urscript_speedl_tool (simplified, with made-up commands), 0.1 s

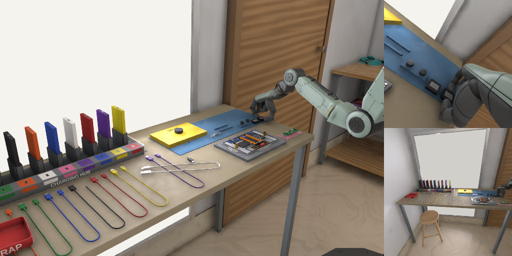R 331 583 1468, -2 100 2, -65 -3 76, 15, tips 22 32 129, 23 79 131, 8 54 76, -14 52 67. Base. Camera 1388, 1 39 92, 100 -1 0

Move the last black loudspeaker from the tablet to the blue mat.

speedl(in_tool([0.000, 0.000, -0.024, 0.00, 0.00, 0.00]), a=5)
rq_move(217)
set_thumb([0.000, 0.000, 0.000])
set_index([0.000, 0.013, -0.001])
set_middle([0.000, -0.001, 0.011])
set_ring([0.000, -0.005, 0.015])
set_base([0.000, 0.000, 0.00])
